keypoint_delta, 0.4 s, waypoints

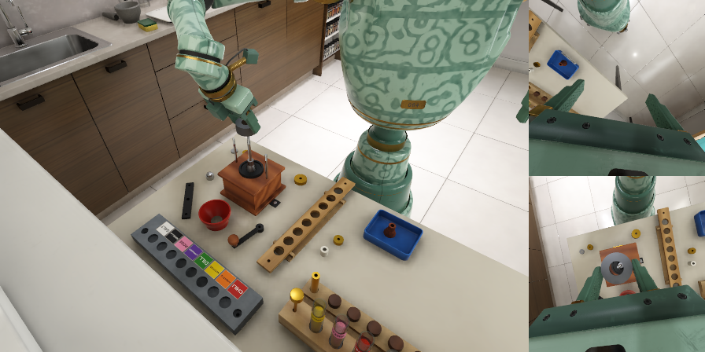R -61 422 614, 29 90 34, 77 0 -64, 52. L 519 347 492, 1 100 0, 99 -1 -13, 110. Base. Camera 654, -3 70 72, 100 4 0

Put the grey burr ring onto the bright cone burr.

R500569500509499493493499506 L500500500 B500500500
